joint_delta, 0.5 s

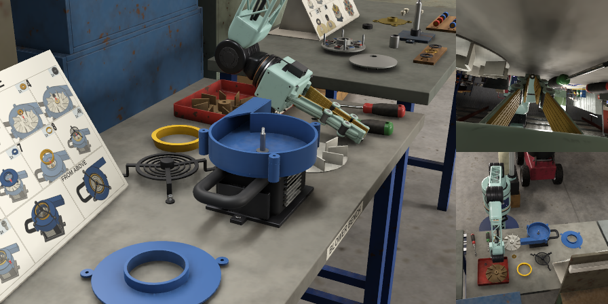R joints 33 65 87 -4 93 -2, 484 -327 26, -79 45 -42, -49 -87 0, 14. Torso joints 104. Base. Camera 817 1106 603, -3 -92 -40, -100 3 0

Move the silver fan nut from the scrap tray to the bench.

R500498501500497500515 B500500500
